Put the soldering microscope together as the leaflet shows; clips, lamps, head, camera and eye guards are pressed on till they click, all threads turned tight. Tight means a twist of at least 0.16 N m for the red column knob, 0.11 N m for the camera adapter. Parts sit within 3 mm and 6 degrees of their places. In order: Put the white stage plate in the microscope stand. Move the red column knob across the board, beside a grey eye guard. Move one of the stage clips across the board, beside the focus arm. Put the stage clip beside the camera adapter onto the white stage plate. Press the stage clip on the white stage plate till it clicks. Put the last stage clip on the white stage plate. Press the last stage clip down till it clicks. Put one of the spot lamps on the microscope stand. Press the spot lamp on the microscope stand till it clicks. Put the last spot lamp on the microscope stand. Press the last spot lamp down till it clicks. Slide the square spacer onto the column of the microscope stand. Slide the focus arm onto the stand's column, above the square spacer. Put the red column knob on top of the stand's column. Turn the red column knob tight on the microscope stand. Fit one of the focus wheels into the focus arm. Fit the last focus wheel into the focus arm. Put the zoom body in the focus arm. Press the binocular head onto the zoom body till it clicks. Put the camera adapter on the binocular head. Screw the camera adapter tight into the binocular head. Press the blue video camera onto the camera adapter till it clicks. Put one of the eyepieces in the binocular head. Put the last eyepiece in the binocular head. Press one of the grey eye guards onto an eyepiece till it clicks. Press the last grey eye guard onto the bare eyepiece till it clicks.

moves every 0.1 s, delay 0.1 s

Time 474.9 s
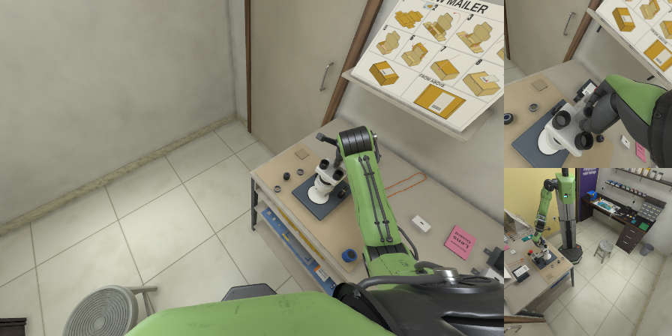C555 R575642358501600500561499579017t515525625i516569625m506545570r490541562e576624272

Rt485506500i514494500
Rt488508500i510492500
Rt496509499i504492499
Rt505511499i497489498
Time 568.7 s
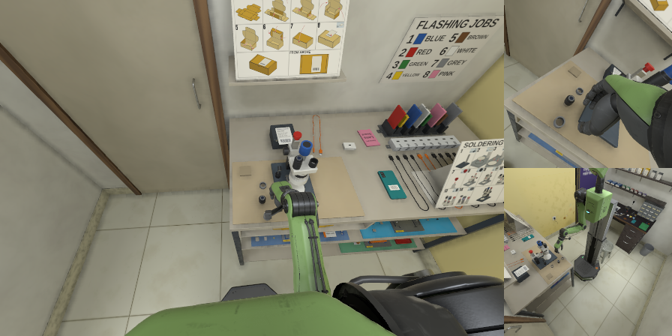C555 R522671331499600500482500598036t515521624i524572625m506573625r490540566e536637237

hold
hold
R497503505500499500500t500497500i500502500m500502500
R494507511500498500500
R490511516500497500500
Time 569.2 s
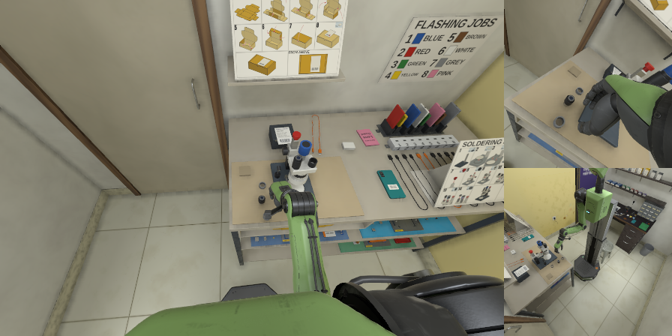C555 R521671332499600500482500598037t515521624i524573625m506573625r490540566e536637237

R487514520500496500500t500499500
R484517523500495500500
R482519524501495500500
R485519521501496500500
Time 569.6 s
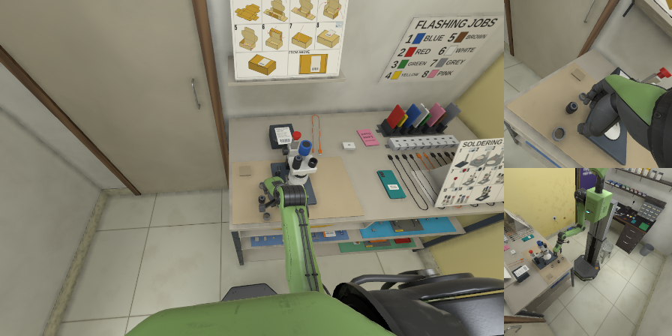C555 R515679341500600499475501597041t515519624i524574625m506574625r490540566e531637248

R489519515
R492517509500498500500
R495513504
R498507502
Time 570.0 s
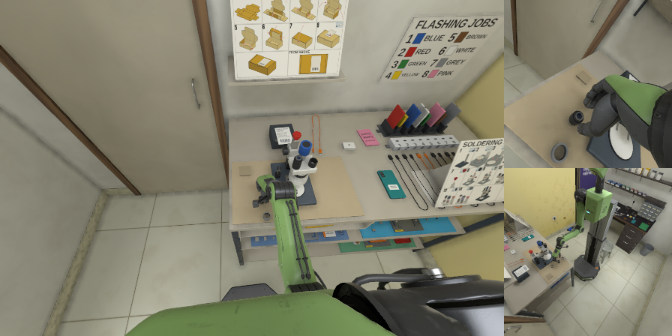C555 R511686347500600499472501596041t515519624i524574625m506574625r490540566e530636252

hold
hold
hold
R499507499501500500500
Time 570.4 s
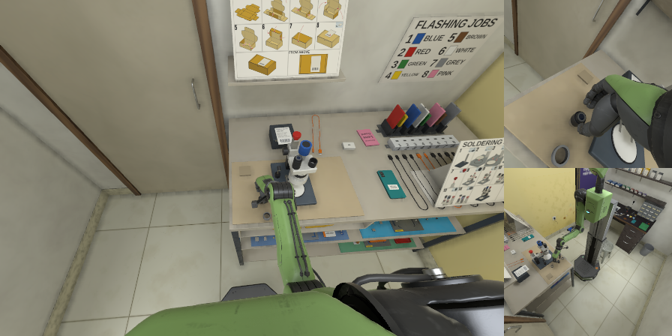C555 R510688347500600500472500596041t515519624i524574625m506574625r490540566e530636253

R499514499
R500515499500501500500
R500511500
R500509500
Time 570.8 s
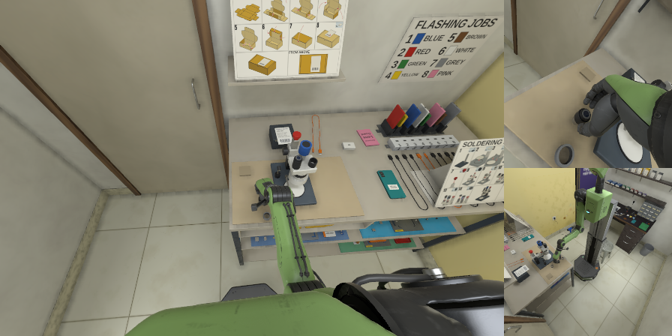C555 R510693347500600500472500596041t515519624i524574625m506574625r490540566e530636253

R500506500
R500503500
hold
hold
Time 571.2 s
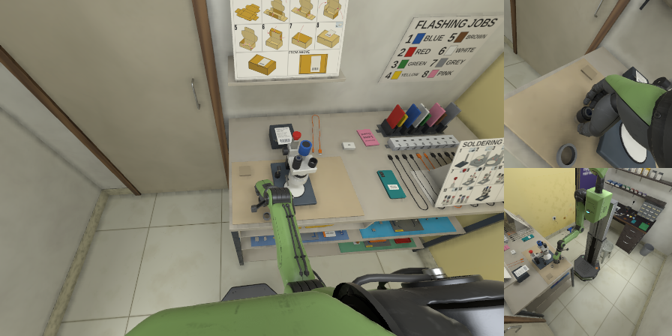C555 R510695347500600500472500596041t515519624i524574625m506574625r490540566e530636253

hold
Rt500505500i500495500m500495500
hold
Rt500505500i500495500m500495500
Rt500504500i500495500m500495500
Rt500504500i500495500m500495500
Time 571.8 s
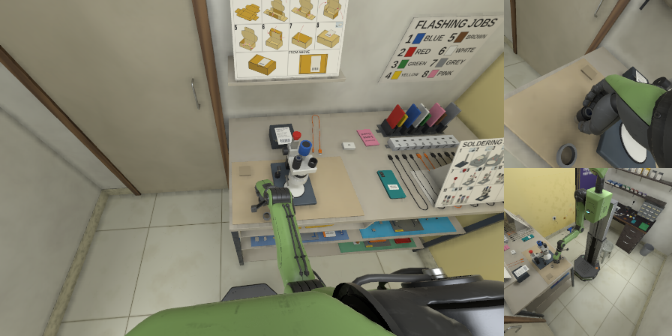C555 R510695347500600500472500596030t515524624i524569625m506569625r490540566e530636253

Rt500504500i500495500m500495500
Rt500499500i500495500m500495500
Rt500504499i499498499m500498499
Rt501511498i499496499m500496498r500500498
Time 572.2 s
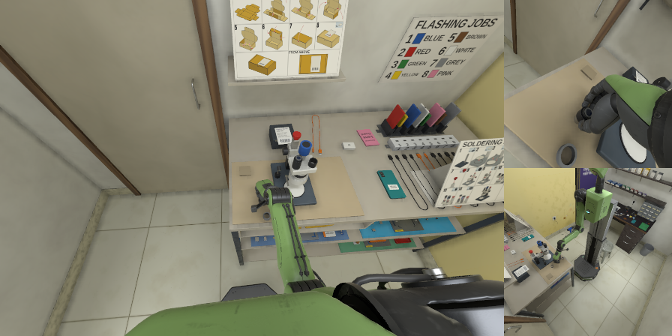C555 R510695347500600500472500596025t515524625i524564626m507564626r490540566e530636253

Rt502519495i499495498m499495497r500500497
Rt501519495i499493498m499493497
Ri499491498m499491497r500500497
Rr500500497
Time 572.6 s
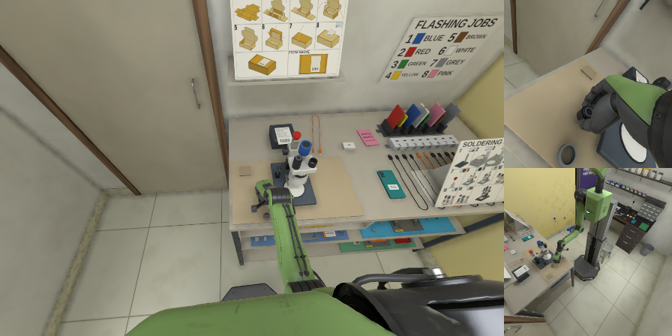C555 R510695347500600500472500596023t515528624i524565625m506565625r490540563e530636253

hold
Ri498491497r500500497
R500497500
R500492500
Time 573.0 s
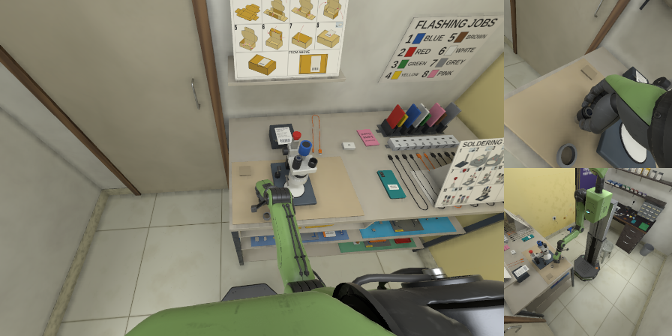C555 R510695347500600500472500596022t515527624i524564625m505565625r490540559e530636253

R500484500r500501498
R500477500500499500500
R503470502500500500500
R508463505500501500500r500501499
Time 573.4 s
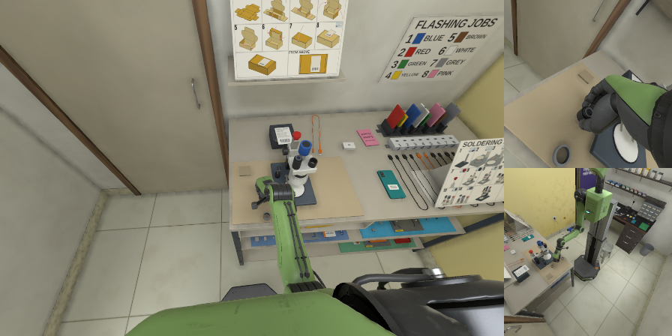C555 R510687347500600500472500596022t515527624i524564625m505565625r490541557e530636252

R514458507499503500500
R518455507499505500500
R520454505499505500500r500501499
R520452502499506499500
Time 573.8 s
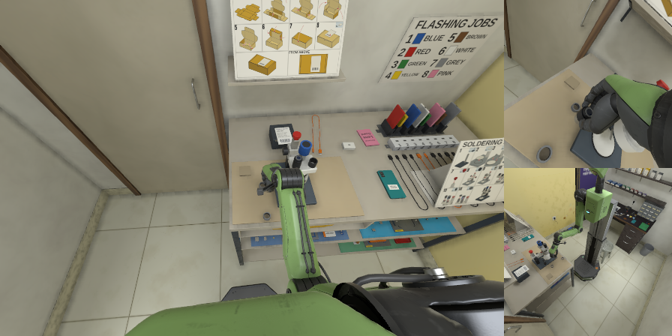C555 R516669350500600500477500597022t515527624i524564625m505565625r490542557e532636255

R519452498499506499500
R518452494499506500500
R518453490499507500500
R518454487499507500500
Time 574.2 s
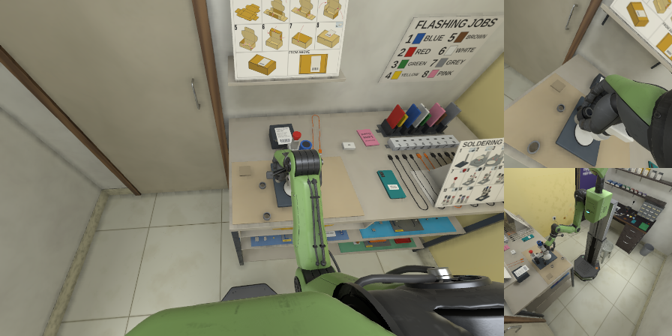C555 R525645348500600499488501599022t515527624i524564625m505565625r490543556e539635263

R518455483499508499500
R518456480499508499500
R521465491499511499500
R528481513500515499500
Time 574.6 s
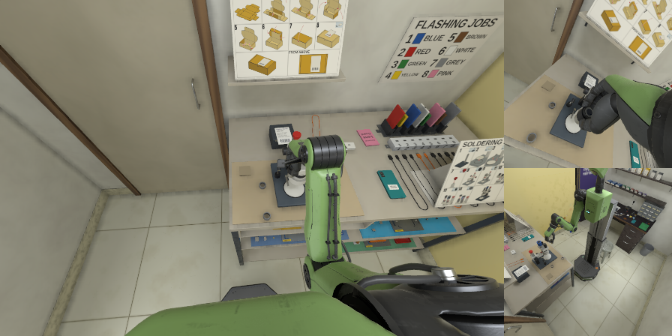C555 R534627341500600498501502600022t515527624i524564625m505565625r490543556e545632271

R533491530500517500500
R536495536501518500500
R535497533502516500500
R532501527503514500500
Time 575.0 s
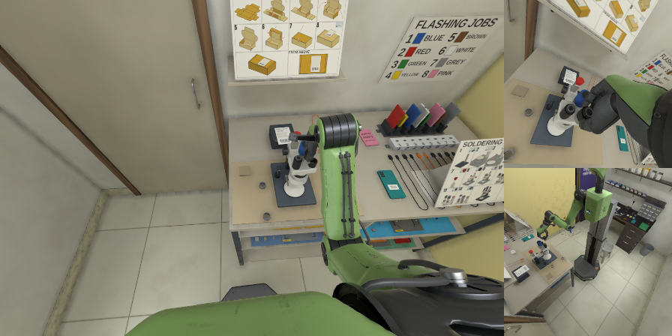C555 R548625355500600499526501596022t515527624i524564625m505565625r490543556e557627280

R524509518503510500500
R512519508
R503523502500499500500
R500519500
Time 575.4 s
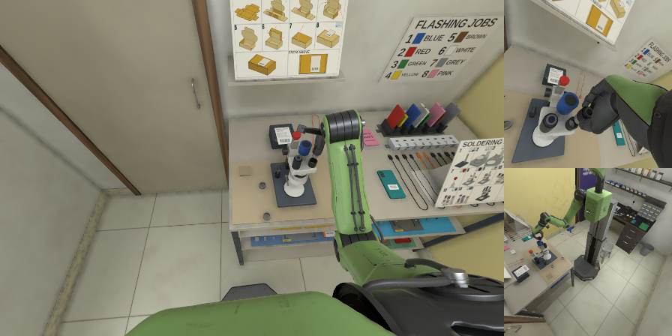C555 R554631360500600501534499594022t515527624i524564625m505565625r490543556e561627279

R500511499
R500504499
hold
R500500500
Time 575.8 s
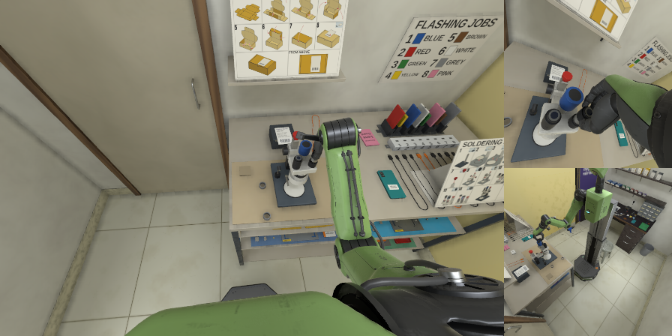C555 R554634360500600501534499594022t515527624i524564625m505565625r490543556e561627277

Rt500517495
R499500500501499499500
R499500500501498499500
R499501499500498499500
R499503499
